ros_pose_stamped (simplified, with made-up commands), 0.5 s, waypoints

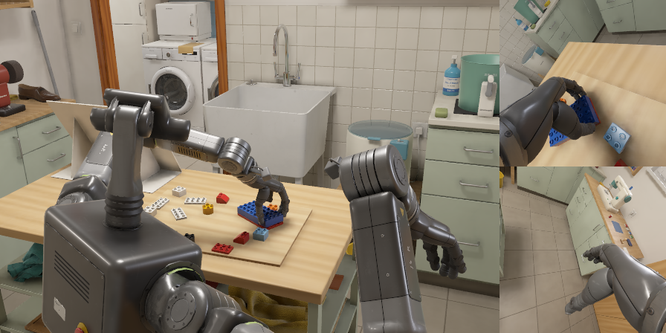R 330 -407 231, 0 0 -100, 98 -20 0, 96, tips 15 -12 123, 21 106 124, 4 106 125, -13 107 122, -28 104 102. L 570 172 40, -1 -1 -100, -100 5 1, 57, tips 15 -13 125, 24 -84 126, 6 -85 125, -10 -42 56, -22 -42 51. Base. Camera -296 -776 687, 60 71 -36, 76 -65 -3
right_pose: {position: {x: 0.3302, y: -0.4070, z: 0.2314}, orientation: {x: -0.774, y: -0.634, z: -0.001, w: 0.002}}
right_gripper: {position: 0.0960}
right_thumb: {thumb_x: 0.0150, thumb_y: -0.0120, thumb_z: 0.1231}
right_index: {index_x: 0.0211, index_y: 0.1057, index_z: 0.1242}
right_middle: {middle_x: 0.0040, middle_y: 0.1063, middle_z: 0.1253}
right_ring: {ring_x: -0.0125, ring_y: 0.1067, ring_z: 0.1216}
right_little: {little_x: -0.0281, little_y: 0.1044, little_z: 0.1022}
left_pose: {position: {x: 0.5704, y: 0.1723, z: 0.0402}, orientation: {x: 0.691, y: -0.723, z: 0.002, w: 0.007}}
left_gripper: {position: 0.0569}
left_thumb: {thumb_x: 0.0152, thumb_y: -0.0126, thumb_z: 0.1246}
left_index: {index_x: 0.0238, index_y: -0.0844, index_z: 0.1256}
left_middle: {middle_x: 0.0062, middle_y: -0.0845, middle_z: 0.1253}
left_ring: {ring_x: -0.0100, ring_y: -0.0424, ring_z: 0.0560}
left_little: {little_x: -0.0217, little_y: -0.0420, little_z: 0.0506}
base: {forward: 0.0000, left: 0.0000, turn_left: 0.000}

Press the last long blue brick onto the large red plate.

right_pose: {position: {x: 0.3305, y: -0.4069, z: 0.2315}, orientation: {x: -0.774, y: -0.634, z: -0.001, w: 0.002}}
left_pose: {position: {x: 0.5703, y: 0.1726, z: 0.0409}, orientation: {x: 0.691, y: -0.723, z: 0.001, w: 0.006}}
left_gripper: {position: 0.0605}
left_thumb: {thumb_x: 0.0152, thumb_y: -0.0111, thumb_z: 0.1246}
left_index: {index_x: 0.0241, index_y: -0.0865, index_z: 0.1257}
left_middle: {middle_x: 0.0061, middle_y: -0.0866, middle_z: 0.1253}
left_ring: {ring_x: -0.0101, ring_y: -0.0426, ring_z: 0.0558}
left_little: {little_x: -0.0213, little_y: -0.0420, little_z: 0.0505}
base: {forward: -0.0002, left: -0.0001, turn_left: 0.000}
